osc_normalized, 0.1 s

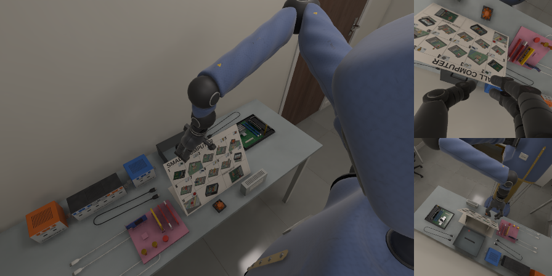R 638 -112 351, 37 4 -93, -22 97 -4, 27, tips 0 -26 177, 15 24 178, -15 24 178. Base. Camera 135 196 1065, 52 -42 -74, -65 -76 -3

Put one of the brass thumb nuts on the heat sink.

[-0.039, 0.141, 0.001, -0.014, 0.035, 0.031, 0.63, 0.000, 0.000, 0.000, 0.000, 0.000, 0.000, 0.000, 0.000, 0.000, 0.000, 0.000, 0.000]
